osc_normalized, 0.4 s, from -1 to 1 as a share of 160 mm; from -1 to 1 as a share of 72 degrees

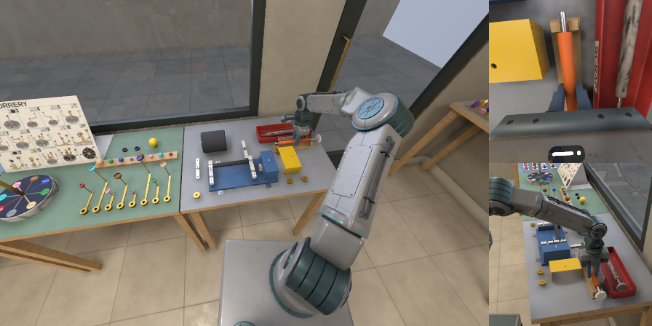R 660 -90 41, 0 1 -100, 98 19 0, 19. Base. Camera -1 152 694, 62 2 -79, 2 -100 0

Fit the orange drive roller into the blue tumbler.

[-0.178, 0.245, 0.268, 0.000, 0.000, 0.000, 1.00, 0.000, 0.000, 0.000]
